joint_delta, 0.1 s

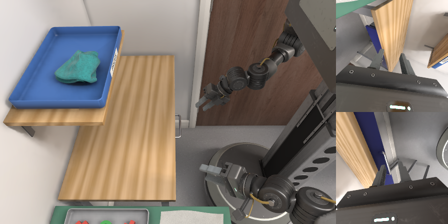R joints -16 7 -41 103 40 -47 -91, 356 -128 770, 59 3 -81, -81 -2 -59, 34. L joints -17 47 -41 116 14 -15 -63, 376 235 877, 77 -44 -47, 40 -23 88, 44. Torso joints 881. Base. Camera 477 516 1557, 3 -61 -79, -100 -2 -2

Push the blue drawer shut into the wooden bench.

R461550501602519492473509 L500500500500500500500505 B500500500
